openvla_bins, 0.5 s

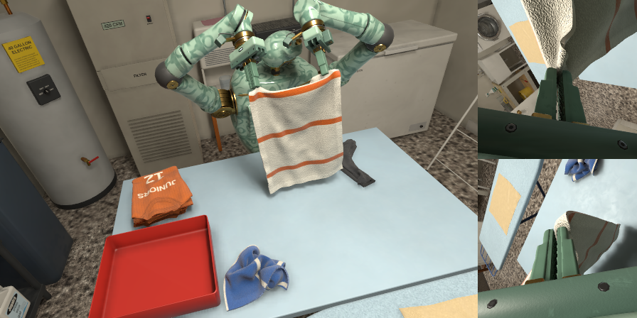R 45 -220 870, 21 97 -15, -66 25 71, 3. L 258 -262 887, 21 96 -15, 54 1 84, 5. Base. Camera 1584, -12 -79 -60

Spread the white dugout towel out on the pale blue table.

128 128 128 128 128 128 3 128 128 128 128 128 128 0 128 128 128
